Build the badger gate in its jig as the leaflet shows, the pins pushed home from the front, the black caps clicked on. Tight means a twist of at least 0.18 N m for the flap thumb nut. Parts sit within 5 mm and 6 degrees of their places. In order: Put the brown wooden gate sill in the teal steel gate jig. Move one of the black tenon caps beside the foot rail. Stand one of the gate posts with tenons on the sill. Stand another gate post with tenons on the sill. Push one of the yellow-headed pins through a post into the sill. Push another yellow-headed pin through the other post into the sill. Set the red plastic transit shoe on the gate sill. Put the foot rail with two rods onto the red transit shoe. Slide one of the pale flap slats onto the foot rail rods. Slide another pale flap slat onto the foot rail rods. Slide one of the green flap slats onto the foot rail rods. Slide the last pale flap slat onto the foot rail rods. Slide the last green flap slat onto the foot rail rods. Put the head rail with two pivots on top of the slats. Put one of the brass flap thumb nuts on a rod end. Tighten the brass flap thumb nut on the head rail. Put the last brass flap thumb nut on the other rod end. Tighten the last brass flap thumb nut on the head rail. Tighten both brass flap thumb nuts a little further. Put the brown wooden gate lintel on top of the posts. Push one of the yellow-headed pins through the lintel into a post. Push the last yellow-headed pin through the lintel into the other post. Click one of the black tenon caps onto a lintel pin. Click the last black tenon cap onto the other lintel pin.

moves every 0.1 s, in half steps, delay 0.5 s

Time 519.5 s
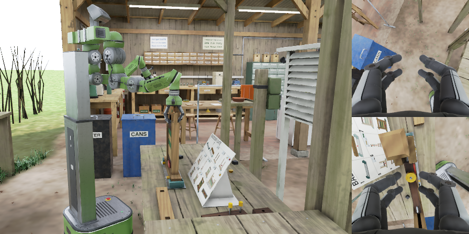C510 R498577654500600500400500502037t519474646i518526647m482526647r482474647e438527700 L441537913537582544548523416037t518527647i518474646m482474646r482526646e370526840

R495514509500490500500
R496514504
R498516500
R498514500
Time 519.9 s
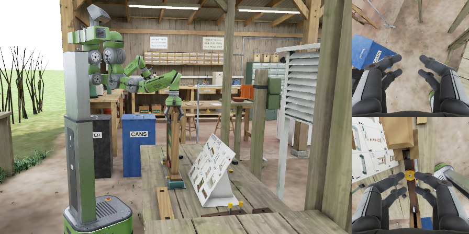C510 R498578656500600500400500492021t519480645i518517645m482517644r482483644e437528701 L441537913537582544548523416037t518527647i518474646m482474646r482526646e370526840

R496510500
hold
hold
hold
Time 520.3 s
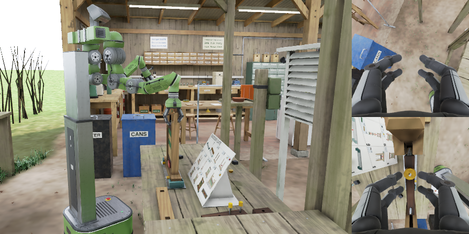C510 R497581658500600500401500485032t519476647i518524646m482524646r482476647e436529702 L441537913537582544548523416037t518527647i518474646m482474646r482526646e370526840

R494498499500480500500
R492498499500462500500
R494498499500472498500
hold
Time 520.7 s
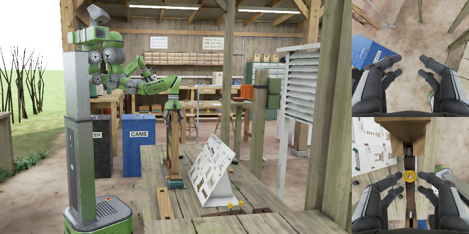C510 R497583658500600500401500486032t519476647i518524646m482524646r482476647e435531703 L441537913537582544548523416037t518527647i518474646m482474646r482526646e370526840

R496498500500498500500
hold
hold
Rt500503500i500498500m500498500r500503500
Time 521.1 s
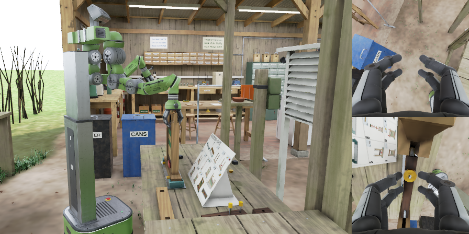C510 R497583658500600500405500469032t519476647i518524646m482524646r482476647e435530703 L441537913537582544548523416037t518527647i518474646m482474646r482526646e370526840

Rt500505500i500495500m500496500r500505500
Rt500505500r500505500
Rt500505500i500495500m500496500r500505500
Rt500500499i500501500m500496501r500505500
Ri500501500m500496501r500505500
Rm500495500r500506500
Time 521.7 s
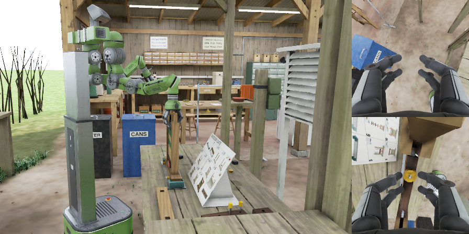C510 R497583658500600500406500467032t519476647i518524646m482524646r482477647e435530703 L441537913537582544548523416037t518527647i518474646m482474646r482526646e370526840

Rm500494500r500506500
Rt500499501i500499500m500494500r500506500
Rm500494500r500506500
Rm500494500r500506500
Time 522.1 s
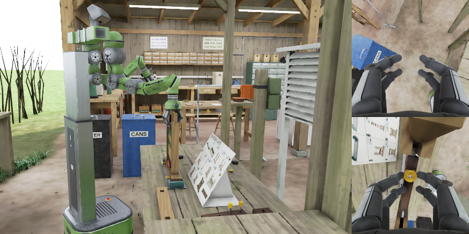C510 R497583658500600500406500467025t519480647i518521647m482519646r482483647e435530703 L441537913537582544548523416037t518527647i518474646m482474646r482526646e370526840

Rm500494500r500505500
Rm500494500
Rt500515495i500480493m500482491r500518490
Rt500528487i500463480m500466476r500535475
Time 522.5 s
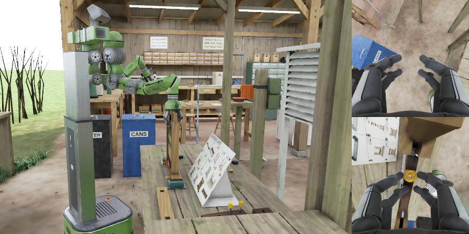C510 R497583658500600500406500467027t519479646i518522647m482513647r482489647e435530703 L441537913537582544548523416037t518527647i518474646m482474646r482526646e370526840

Rt500536479i500453468m500456462r500544461
Rt500534480i500454469m500458464r500543463
hold
Rt500533482
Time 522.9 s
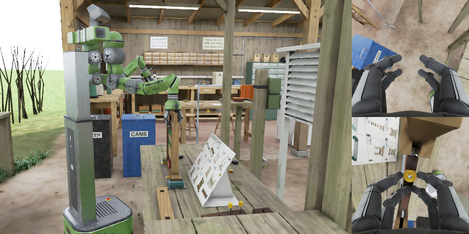C510 R497583658500600500406500467027t519478647i518521647m482508648r482494647e435530703 L441537913537582544548523416037t518527647i518474646m482474646r482526646e370526840

hold
hold
hold
hold
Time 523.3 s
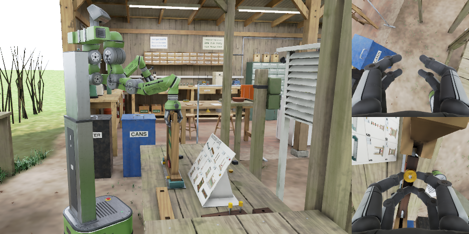C510 R497583658500600500406500467020t518482646i518518646m482505646r482496646e435530703 L442537913537582544548523416037t518527647i518474646m482474646r482526646e370526840

R498494500
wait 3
R498496500500508498500
R498496500500516498500
R500494500498522500500
R502494502498528500500
R502494502500532498500
R502494502500532498500
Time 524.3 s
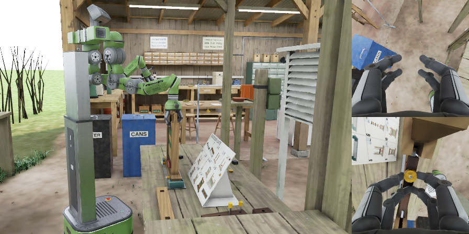C510 R497583658500600500405500468020t518482646i518518646m482505646r482496646e435530703 L442537913537582544548523416037t518527647i518474646m482474646r482526646e370526840

R502496502500526500500
R499500506500518500500t501529483i499458471
Rt500521487i500471479m500458465r500543464
R496500515500502500500
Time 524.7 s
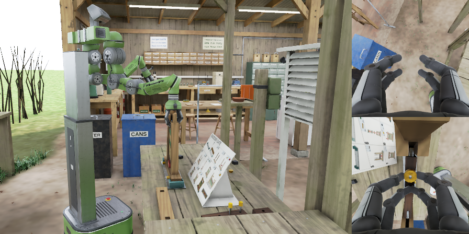C510 R497583658500600500401500485020t517482646i518518646m482505646r482496646e435531703 L441537913537582544548523416037t518527647i518474646m482474646r482526646e370526840

R496500515r500543464
R496500515t499495505i500507507m500503502r500499502
Rt499496504
R495502511t499498503i500505505
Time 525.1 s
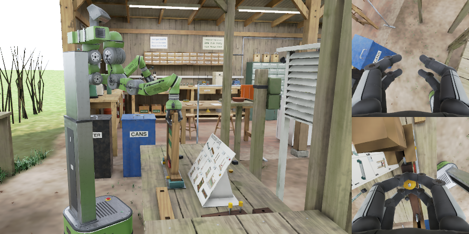C510 R498583656500600499400500502000t519494641i518501640m482504645r482498645e436531702 L442537912537582544548524416037t518527647i518474646m482474646r482526646e370526840

R495504507t499499500i500502502m500499499r500502499
R494506501t499514494i500486493m500479489r500521488
R493506495t499526485i500471479m500463474r500537473
R493504493t500531479i500463469m500458464r500543462
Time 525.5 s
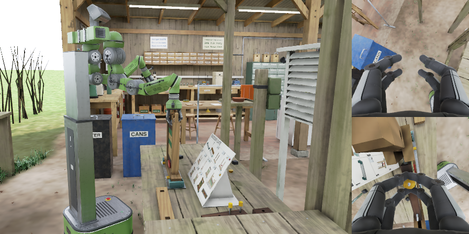C510 R498582656500600498400500502000t520491645i518502643m482505646r482497646e436531702 L442537913537582544548524416037t518527647i518474646m482474646r482526646e370526840

R495500494m500458465
R496498496t499529480i500465471r500544462
hold
R494496501500500500500r500544461
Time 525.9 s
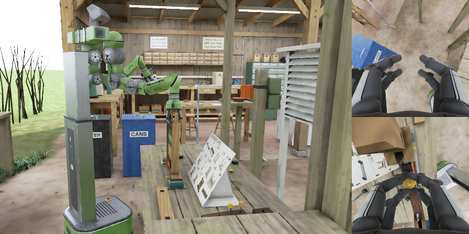C510 R498582655500600499400500502000t519492645i518500643m482504645r482498646e436531702 L441537913537582544548523416037t518527647i518474646m482474646r482526646e370526840

hold
hold
hold
Ri500465472m500459467r500544462
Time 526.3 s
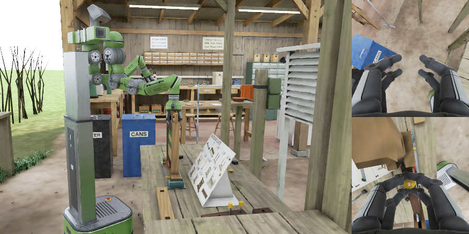C510 R498583654500600500400500502000t519493645i518500642m482503645r482497646e437531701 L442537913537582544548524416037t518527647i518474646m482474646r482526646e370526840

Rt499520487i500477483m500471479r500532475
Rt499500497i500503499m500499496r500503494
Rt499484501i500524504m500521502r500480500
Rt499482502i500527505m500523503r500477501
Rt500483503i500528505m500523503r500475503
Rt500494501i500515502m500510501r500488501
Ri500503500m500503500r500497500
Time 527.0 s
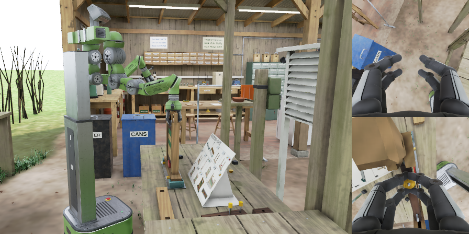C510 R498583654500600500400500502000t519492645i518499642m482503644r482497647e437531700 L442537913537582544548523416037t518527647i518474646m482474646r482526646e370526840

hold
Ri500497500
Ri500498500r500501500
hold
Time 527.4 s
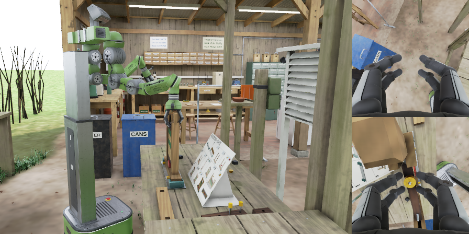C510 R498583654500600499400500502033t518475646i518524646m482523646r482477647e437531700 L441537913537582544548523416037t518527647i518474646m482474646r482526646e370526840

hold
R498490502
R498484500
R496478500
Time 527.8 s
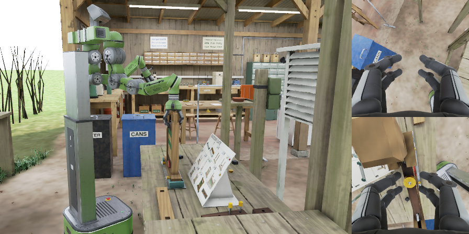C510 R498583654500600500400500502037t518474647i518527647m482527647r482473647e437531700 L442537913537582544548523416037t518527647i518474646m482474646r482526646e370526840

R496474500
R498478500
R498482500
R496488500
hold
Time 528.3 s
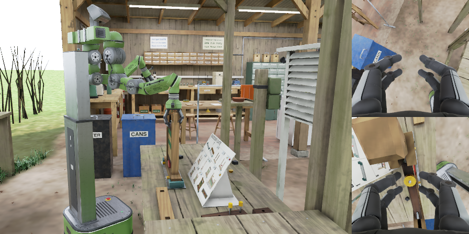C510 R498581654500600500400500502037t518474647i518526647m482527647r482474647e437530700 L441537913537582544548523416037t518527647i518474646m482474646r482526646e370526840

hold
hold
hold
R496500504500494500500t500502500i500498500m500498500r500502500
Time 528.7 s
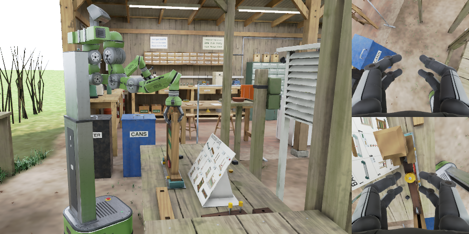C510 R498577654500600499400500502037t518474647i518526647m482527647r482474647e437528700 L441537913537582544548523416037t518527647i518474646m482474646r482526646e370526840

R497502510500488500500t500507498i500490497m500490497r500510497
R495504515502482500500t500501500i500499500m500498500r500501500
R495506515502480500500
R495510513500484500500t500498501
R497514508500490500500
R498514504
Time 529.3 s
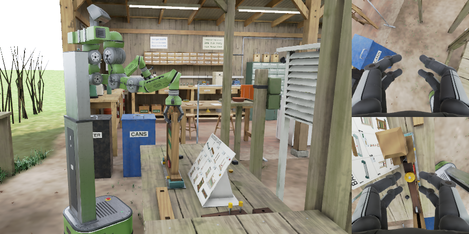C510 R498577655500600500400500500036t518474647i518526647m482526646r482474647e437528700 L441537913537582544548523416037t518527647i518474646m482474646r482526646e370526840

R498516500
R496514500500500498500
R496508500
hold
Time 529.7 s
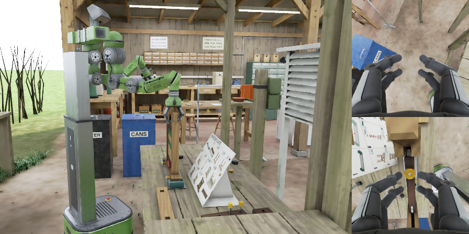C510 R497579658499600500401500487032t518476647i518524647m482524646r482476646e436529702 L441537913537582544548523416037t518527647i518474646m482474646r482526646e370526840

hold
hold
hold
hold
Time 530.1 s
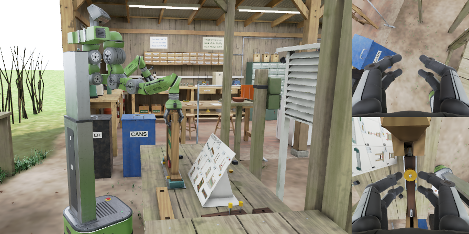C510 R498582658500600500401500486033t518476647i518524647m482524646r482476647e436530702 L442537913537582544548523416037t518527647i518474646m482474646r482526646e370526840

R498500500
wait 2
R496498500
hold
R496498498500498500500
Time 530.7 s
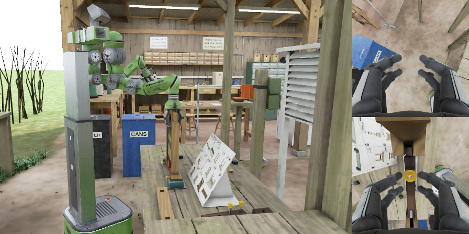C510 R498583658500600500401500486033t518476647i518525647m482524646r482476647e435531703 L441537913537582544548523416037t518527647i518474646m482474646r482526646e370526840

R494498499500484500500
R494498499500470500500
R494498501500478500500
hold
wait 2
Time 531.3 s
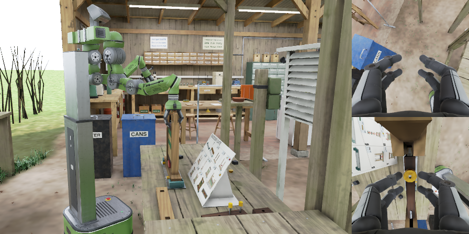C510 R497583658500600500401500483033t518476647i518525647m482524646r482476647e435531703 L441537913537582544548523416037t518527647i518474646m482474646r482526646e370526840

Rt500505500i500495500m500495500r500505500
hold
Rt500505500i500495500r500505500
Rt500501500i500495500m500495500r500505500
Ri500499500m500495500r500505500
Rr500505500
